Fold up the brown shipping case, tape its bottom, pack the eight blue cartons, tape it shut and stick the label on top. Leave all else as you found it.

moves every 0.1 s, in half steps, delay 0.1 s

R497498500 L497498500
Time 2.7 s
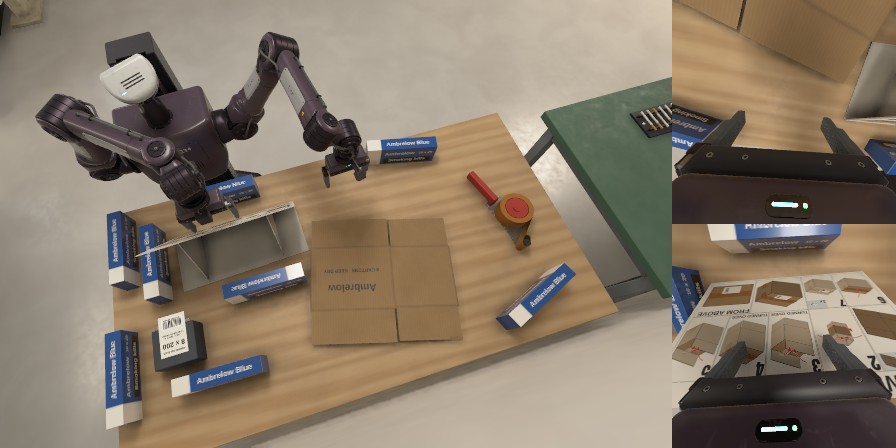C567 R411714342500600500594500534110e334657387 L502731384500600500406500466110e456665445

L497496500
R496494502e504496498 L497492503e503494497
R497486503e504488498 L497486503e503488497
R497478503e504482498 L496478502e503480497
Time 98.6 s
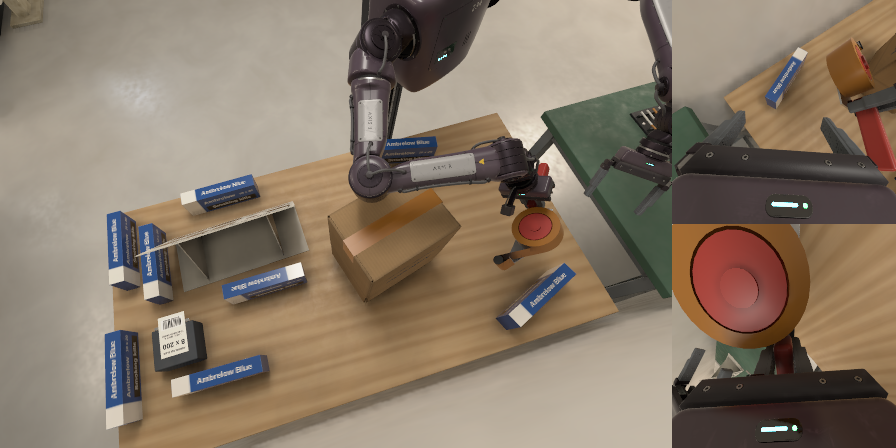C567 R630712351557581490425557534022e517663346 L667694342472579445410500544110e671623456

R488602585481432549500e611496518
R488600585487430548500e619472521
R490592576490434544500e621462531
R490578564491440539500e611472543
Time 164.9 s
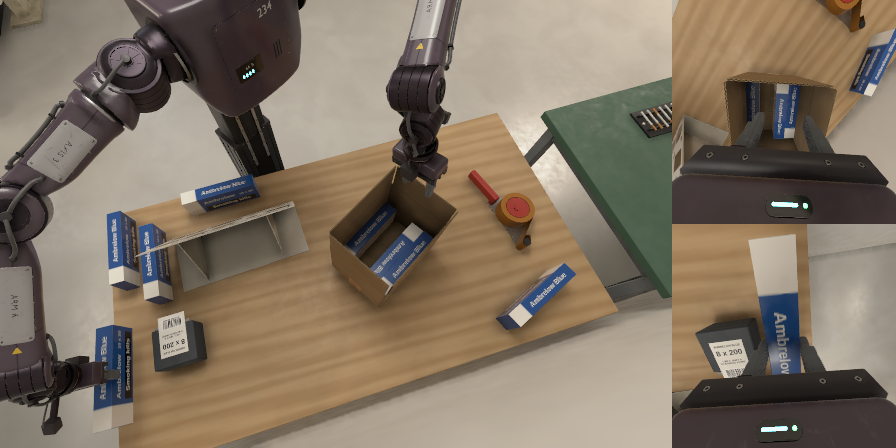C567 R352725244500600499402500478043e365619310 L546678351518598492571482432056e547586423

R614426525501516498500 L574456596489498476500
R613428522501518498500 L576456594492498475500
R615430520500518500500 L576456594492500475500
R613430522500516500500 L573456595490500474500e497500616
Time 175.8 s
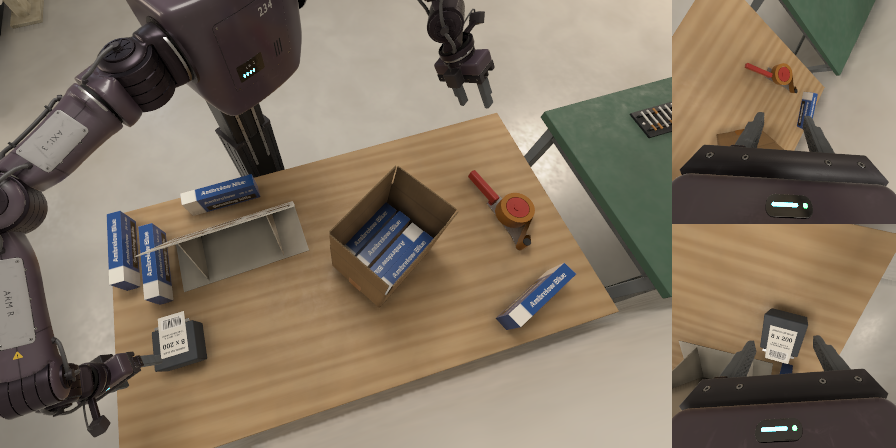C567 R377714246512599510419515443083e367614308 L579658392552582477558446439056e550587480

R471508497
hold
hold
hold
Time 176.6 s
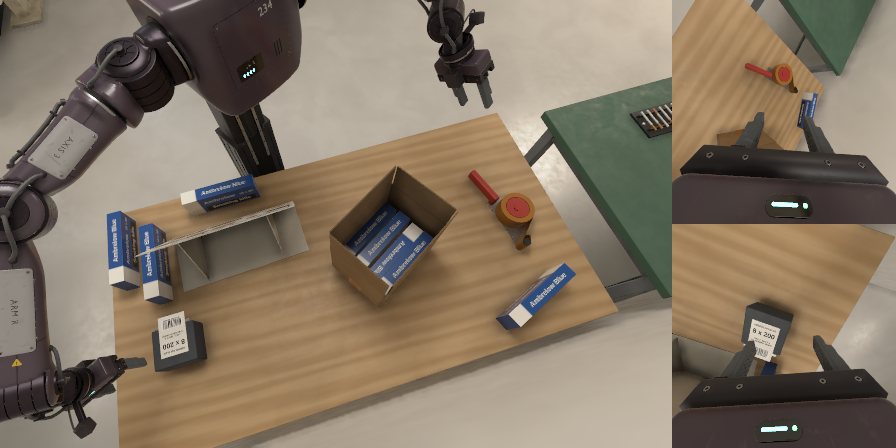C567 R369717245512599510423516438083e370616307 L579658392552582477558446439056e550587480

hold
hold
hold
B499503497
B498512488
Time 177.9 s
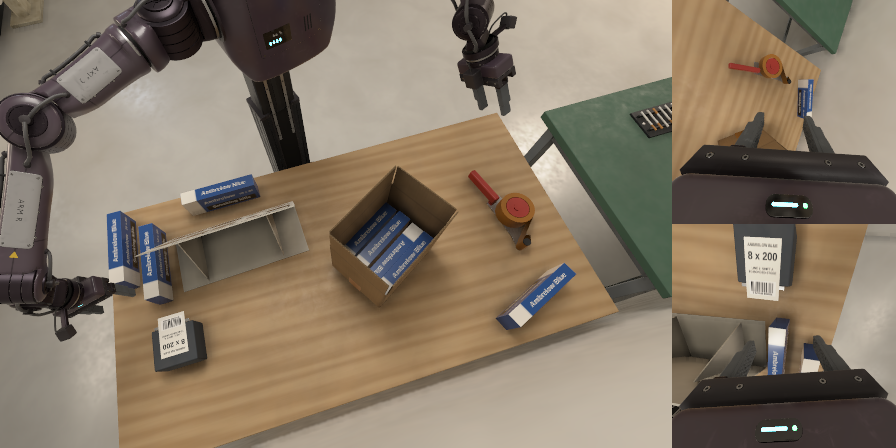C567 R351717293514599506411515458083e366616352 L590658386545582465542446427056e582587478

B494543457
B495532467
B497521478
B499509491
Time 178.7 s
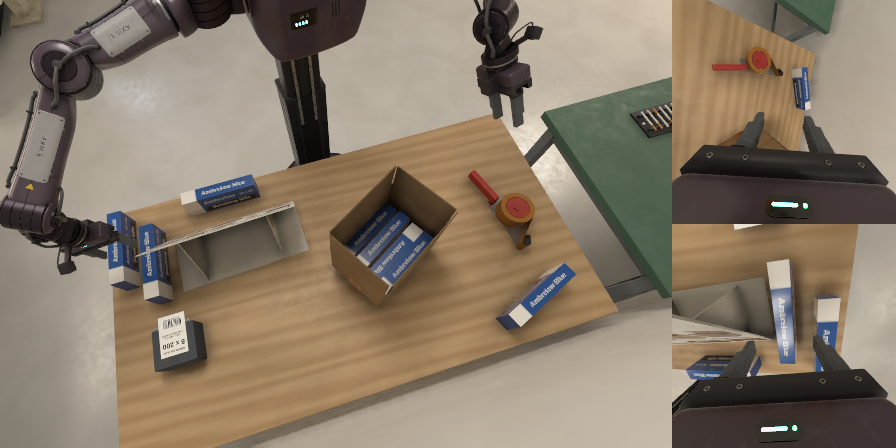C567 R345718323515599505405516472083e369616380 L595658379539582459530446421056e602587472

hold
hold
hold
hold
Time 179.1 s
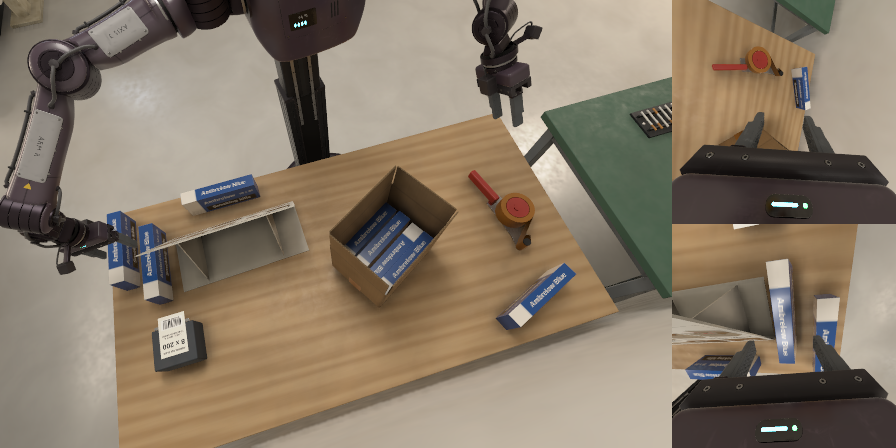C567 R345717323515599504405515472083e369616381 L595658380539582459530446421056e602587472

hold
R503528503
R507556503
R510576503
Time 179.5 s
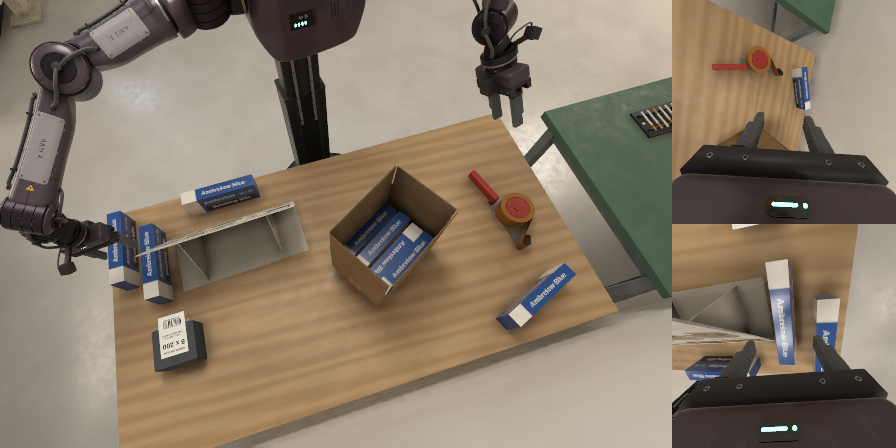C567 R345720323515599505405516472083e370617380 L595658379540582459530446421056e602587472

R510586500
R507582503
R505568504
R503556503
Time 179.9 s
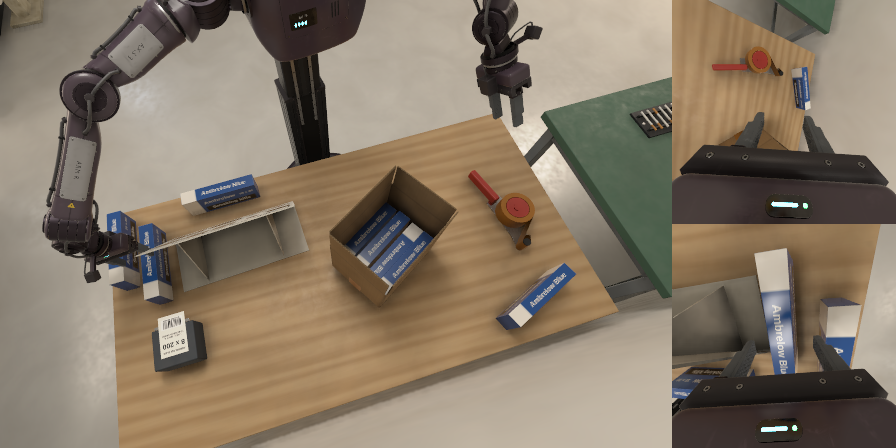C567 R347738323515599505405516472083e376628375 L595658380539582459530446421056e602587472

R503546503
R502524504
R500506503
hold
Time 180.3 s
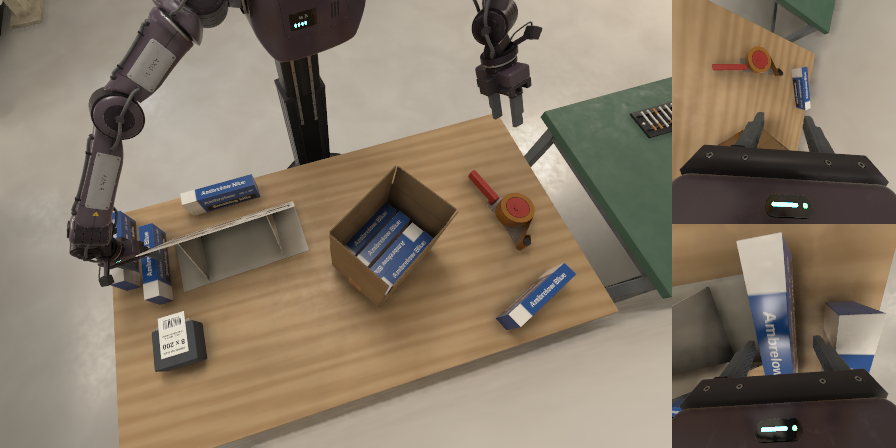C567 R348748323515599505405516472083e381637374 L595658379539582459530446421056e602587472

R502496504500498500460
R502496504500498500460
R500496503500500500460
hold
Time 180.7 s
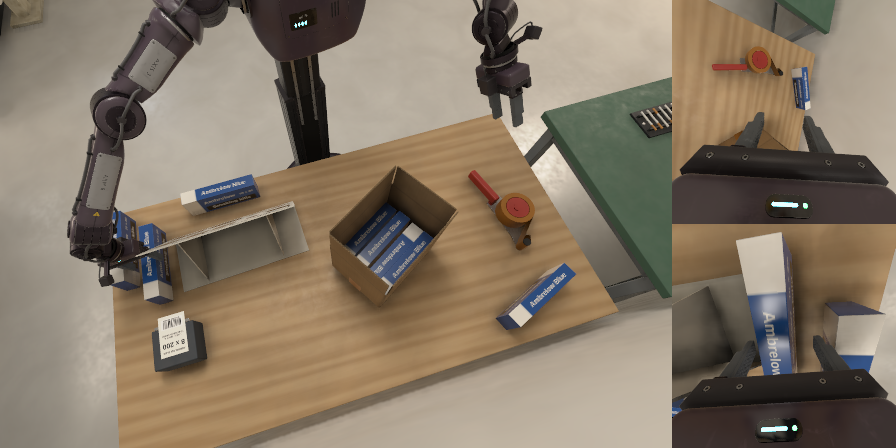C567 R347748323515599505406516471083e381638374 L595658380539582459530446421056e602587472

R502498504499500502461
hold
hold
hold
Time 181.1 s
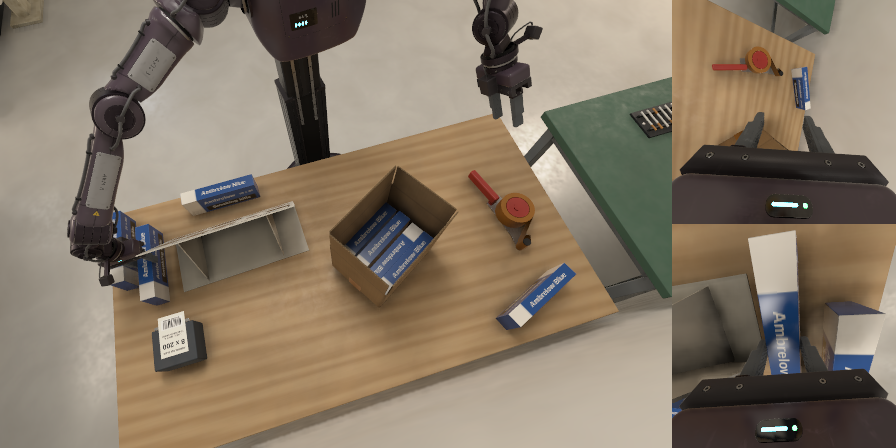C567 R347748323515599505405515472046e381637374 L595658380539582459530446421056e602587472

hold
hold
R499464502
R497430500
R497402495498500499500
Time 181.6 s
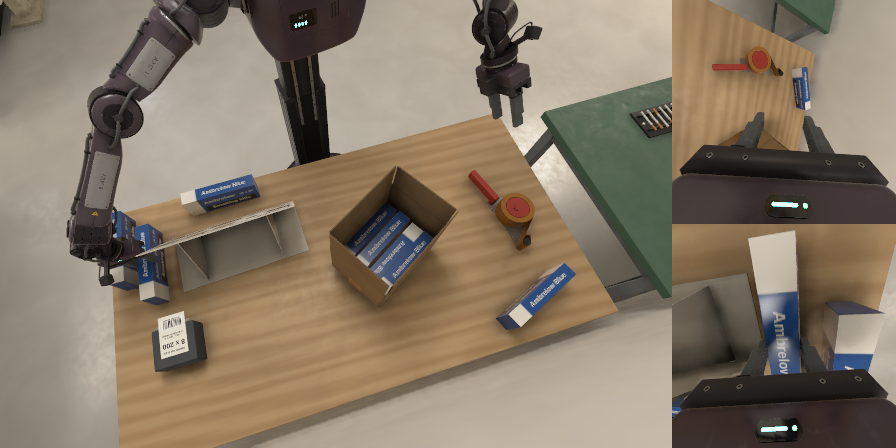C567 R347746323514599505405515471045e379634374 L595658379540582459530446421056e602587472

R500388487496500499500
R503384461489502504500
R507390431482502506500
R510396411479500506500
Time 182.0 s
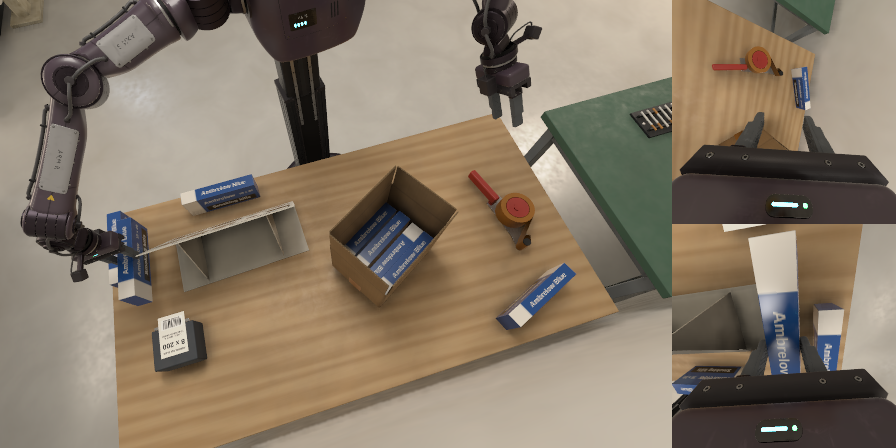C567 R346724318513599500405512471045e371619378 L595658380540582459530446421056e602587472

R512398405478498508500
R520396405475492508500
R528392415471486507500
R540388425469476506500
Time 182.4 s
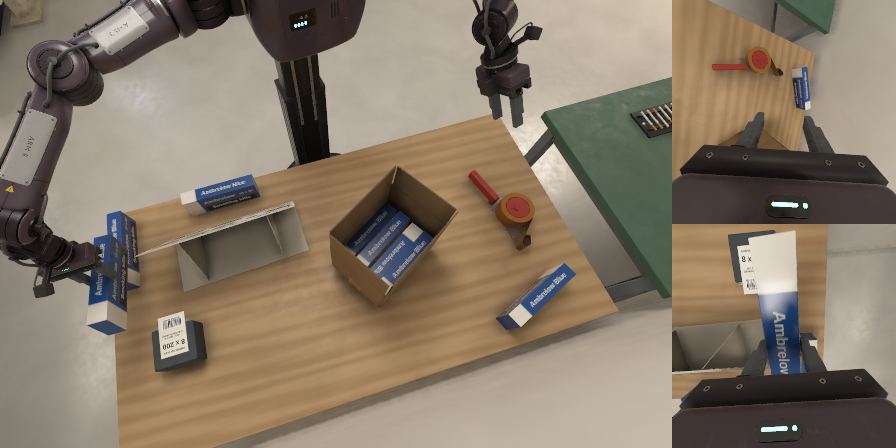C567 R349702297507598484405502467045e373612376 L595658379539582459530446421056e602587472

R553388435469468506500
R577398452475464508500
R598416474481460511500
R618442500491458511500
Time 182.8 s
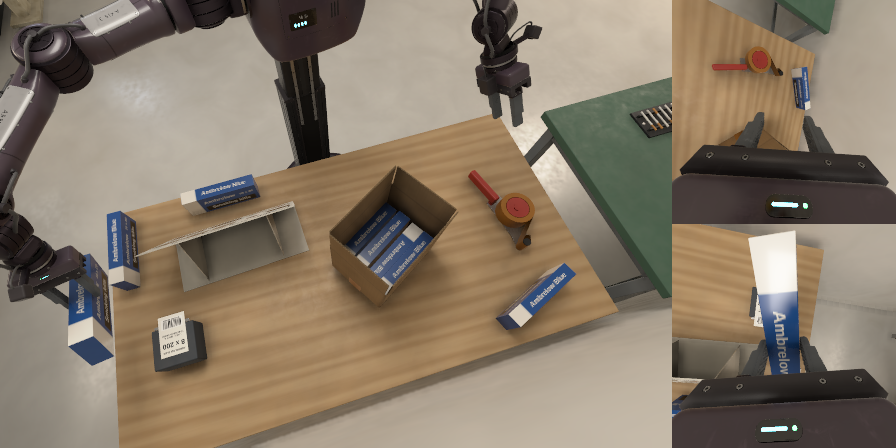C567 R360679282508593465415488448045e370607380 L595658380540582459530446421056e602587472

R628466526500460513500
R632480540504464514500e503488500
R632486547504464514500e510486488
R630484546506464512500e518480481
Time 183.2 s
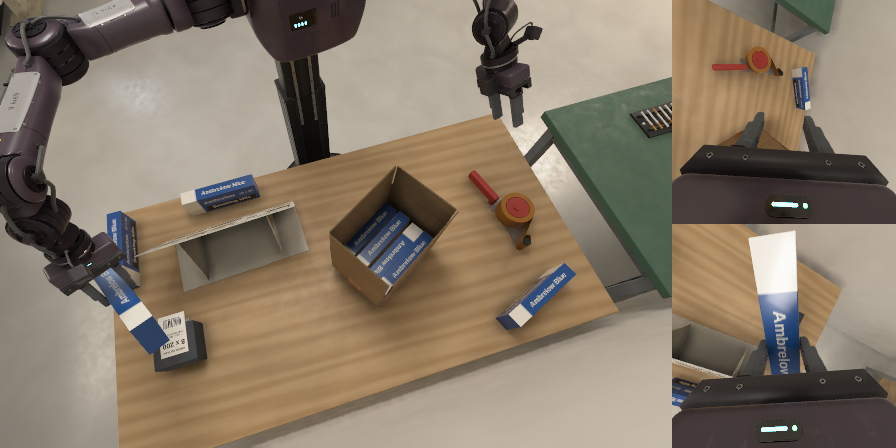C567 R387670285509594466436479426045e368606382 L595658379539582459530446421056e602587472

R629488547507464513500
R630486546507464513500
R631488544507462513500
R633490545506462512500e556466453
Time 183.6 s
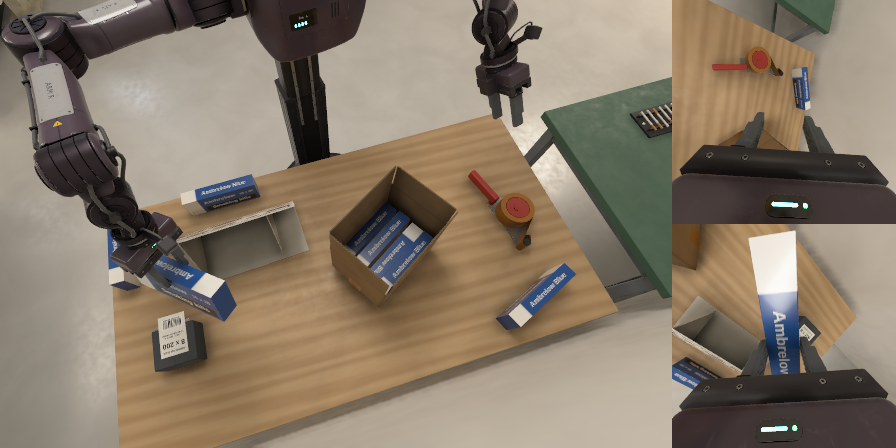C567 R416668295507596472462477411045e373601377 L595658380540582459530446421056e602587472

R632494547507462511500e565454455
R630494546507462511500e579450453
R629496544507462511500e589450456
R630496546507462508500e597458460
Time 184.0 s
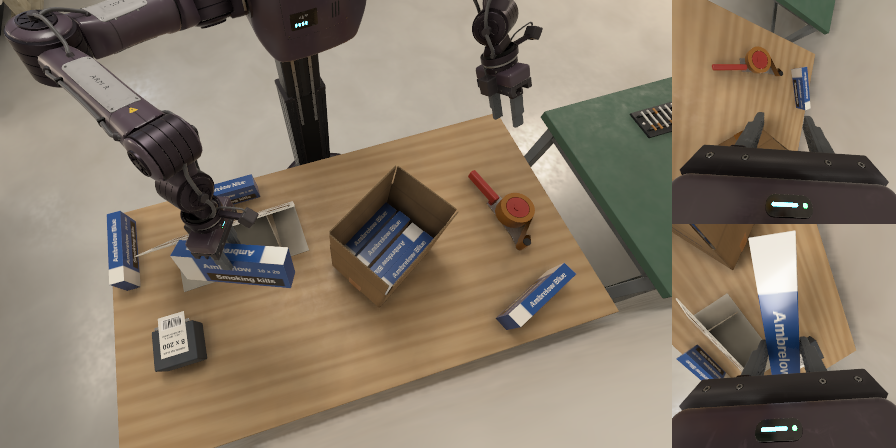C567 R445667304505598479491480402045e386592367 L595658379539582459530446421056e602587472

R629496544507462508500
R629498544508462506500
R629498544509462505500e616468480
R627496543507462503500e621470490
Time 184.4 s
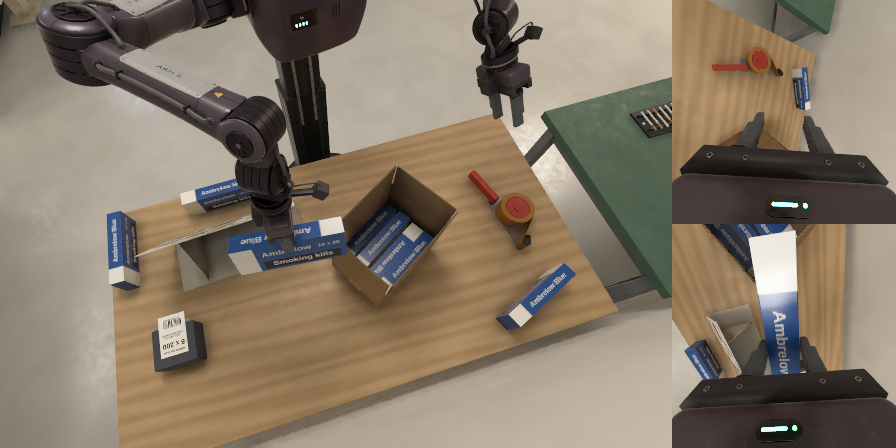C567 R474667313504599486522486403045e408585360 L595658380539582459530446421056e602587472

R627494543506462505500e625486495 L499498504
R627498546506462505500e630498502
R626498545507462503500
R623496542507462503500
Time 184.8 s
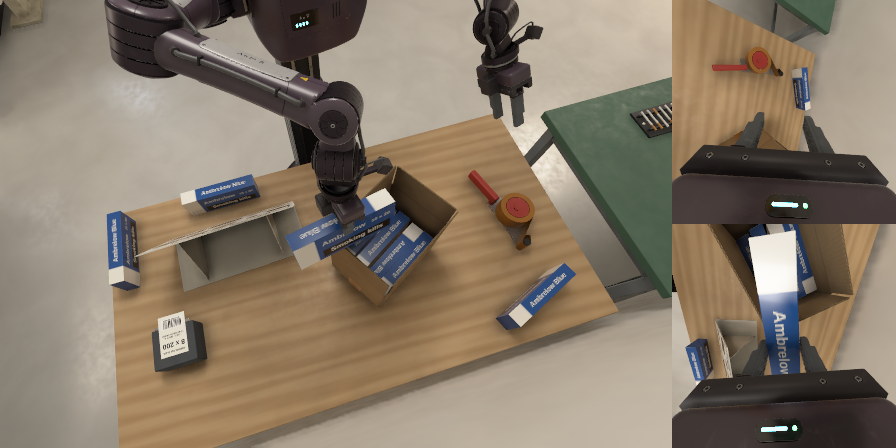C567 R502667322502600493549493413044e434581359 L595658380539582459530446421056e602587472

R614496540506464505500
R589496533503472503500
R559498522503482500500
R525496510501490498500
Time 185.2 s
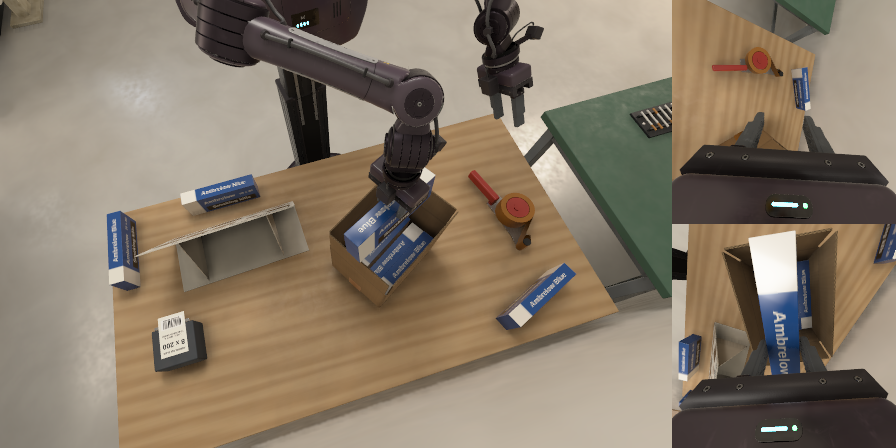C567 R528667331500600499570500429044e461583366 L596659380539582459530446421056e602587472

hold
hold
hold
hold
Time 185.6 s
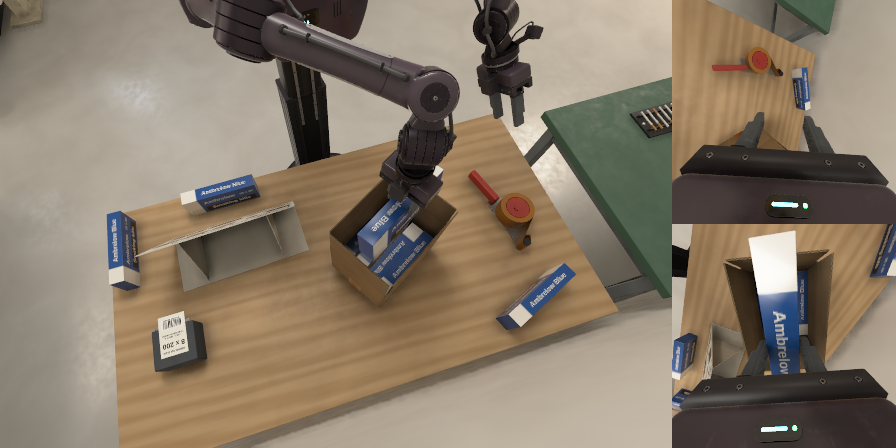C567 R531667332500600500573500432044e464584367 L595658380539582459530446421056e602587472

hold
R496498505
R493500502
hold
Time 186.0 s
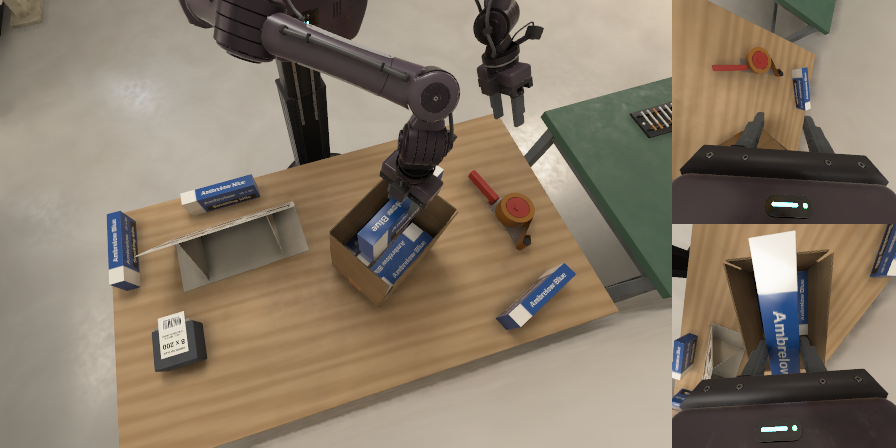C567 R532667332500600500573500432044e465584368 L596658380539582459530446421056e602587472

hold
hold
hold
R497526503
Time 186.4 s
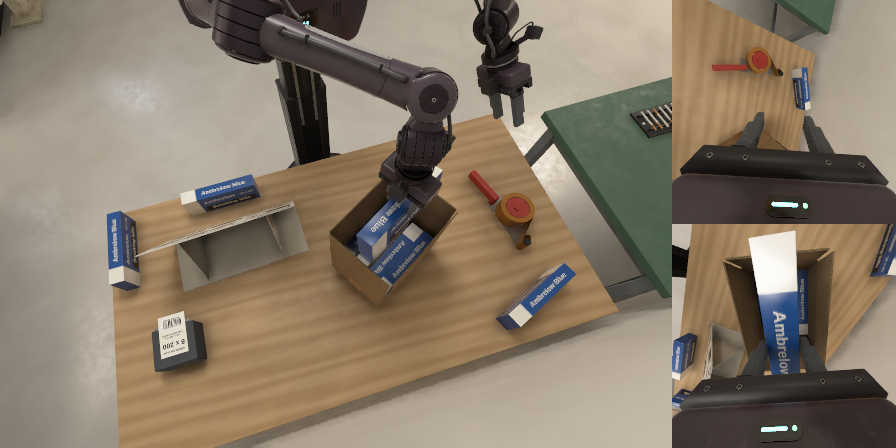C567 R531667331500600500573500432044e464584367 L595658380539582459530446421056e602587472

R500560500
R500586497
R502598494500502500500
R503602493497502497500
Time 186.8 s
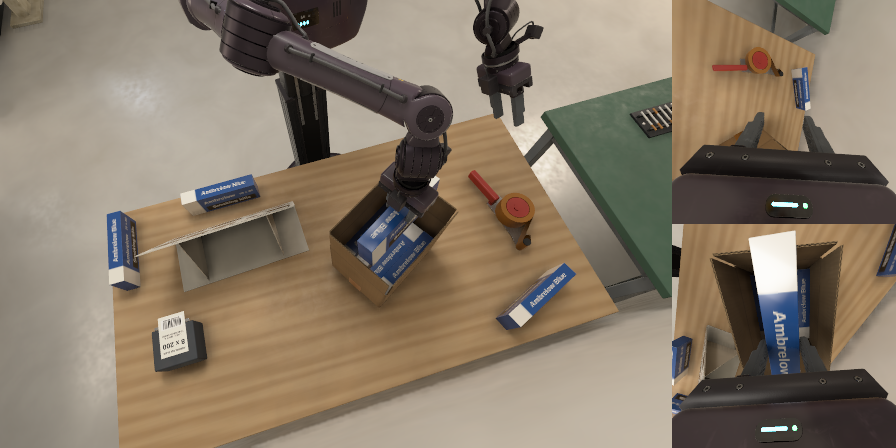C567 R532679331500600500573500432044e466590366 L596658380539582459530446421056e602587472

R505596494494500495500
R507588495490500490500
R506582492486500486500
R508576491484500482500
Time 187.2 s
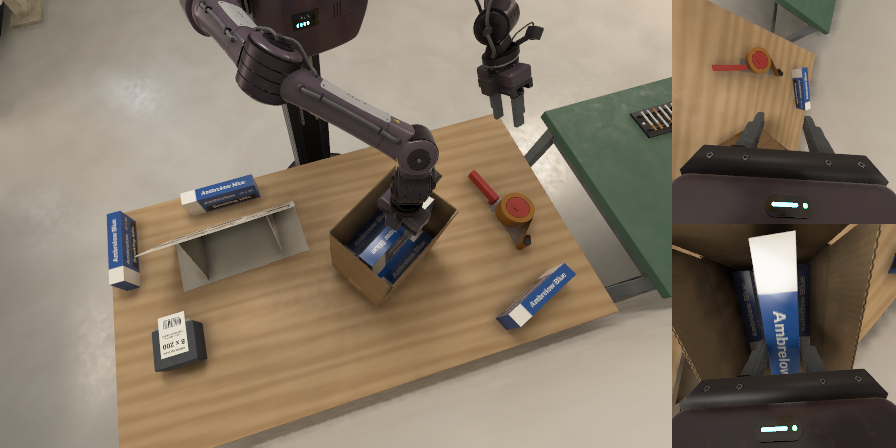C567 R534701329503600496572495431044e468603364 L596658380539582459530446421056e602587472

R506568489484500482500
R505554491487500484500
R505538494490500490500
R505528494494500495500
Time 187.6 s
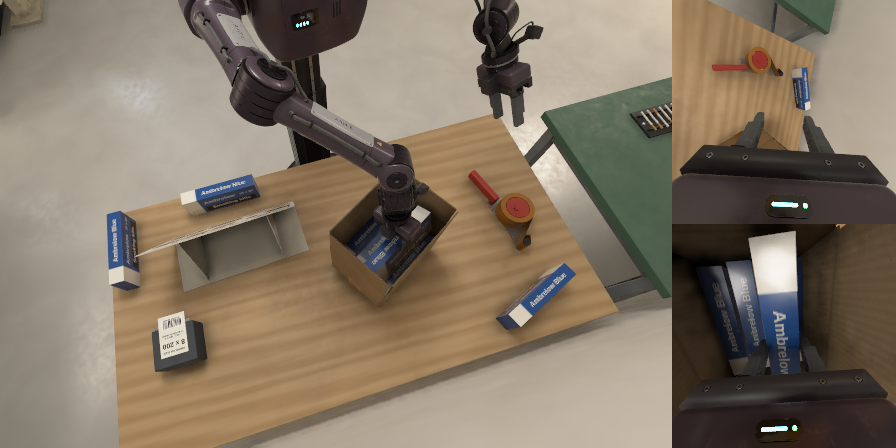C567 R536717327515598485571479433044e463612361 L595658380539582459530446421056e602587472

R505524497495500496512
R501514498
R497502500
hold
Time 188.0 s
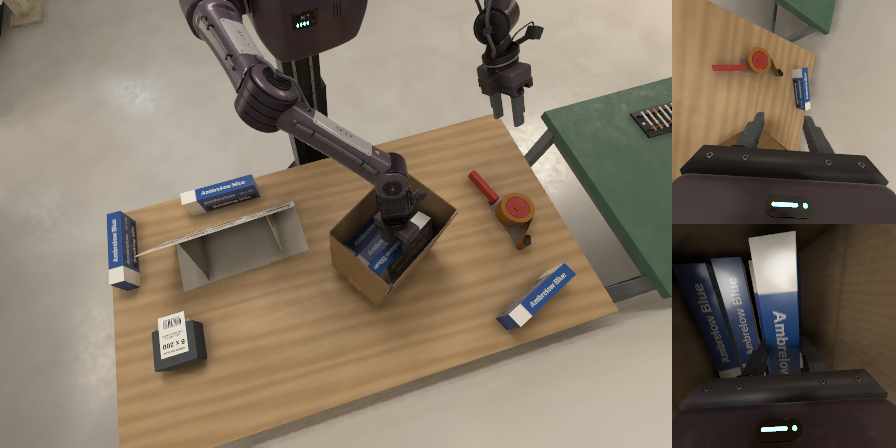C567 R538723326518597482570475434044e464616361 L596658380539582459530446421056e602587472

hold
hold
hold
hold
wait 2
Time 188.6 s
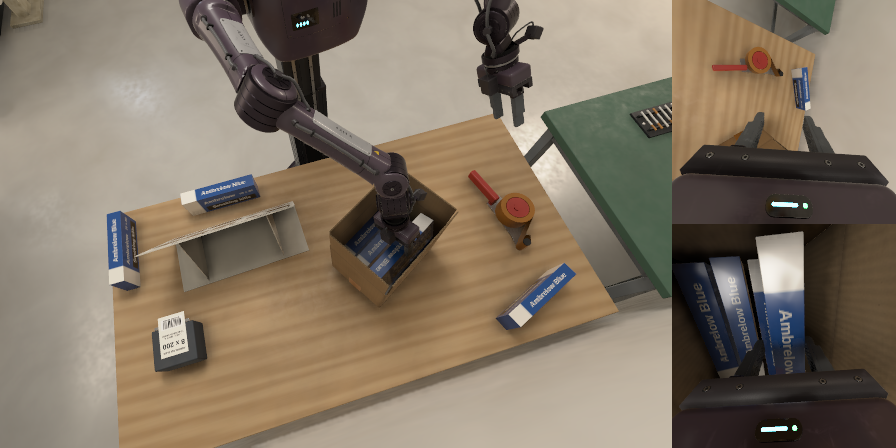C567 R538723325518597482570474434056e464616361 L596658380539582459530446421056e602587472

R494498501
hold
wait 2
R492474504502500501500
R488446508505500504500
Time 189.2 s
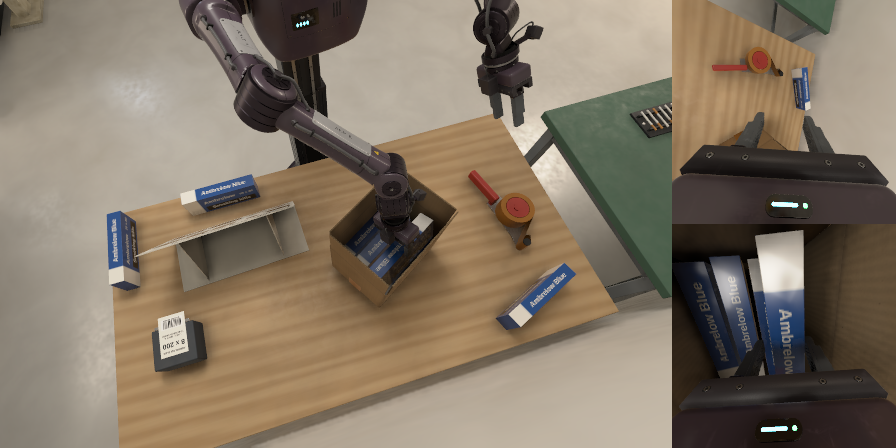C567 R537723325518597482570474434056e464616361 L595658380539582459530446421056e602587472

R484424513513500513500
R479412519519500521500
R477400522521500522500
R477392522519500521500
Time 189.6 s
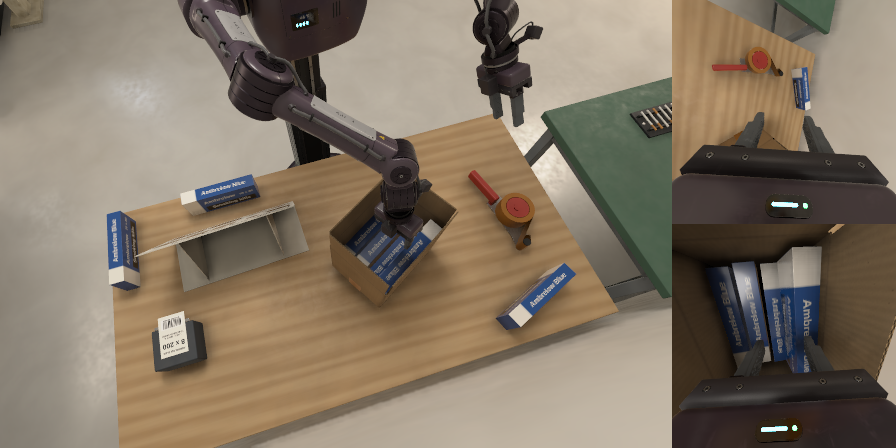C567 R535708327510599490572486432056e465606362 L595658380539582459530446421056e602587472

R478382521513500513500
R482376516506500505500
R485376509
R492384507
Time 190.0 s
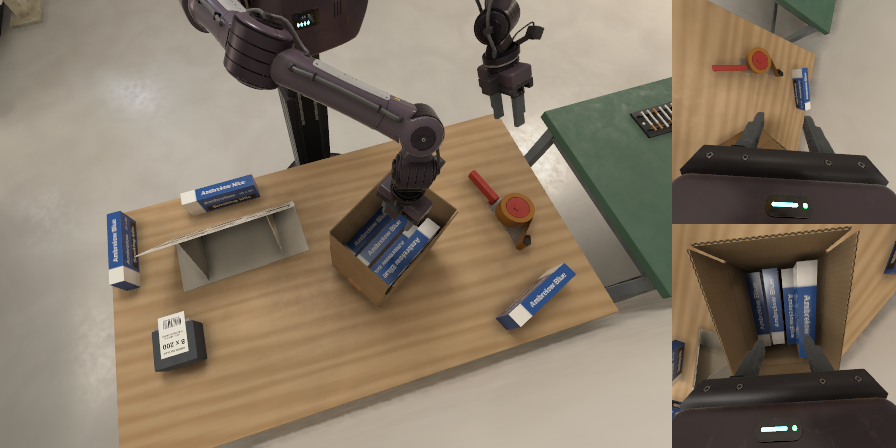C567 R531683331500600499573499431056e465592365 L596658380539582459530446421056e602587472

R496408505e515452530
R497438503
R497468503
hold
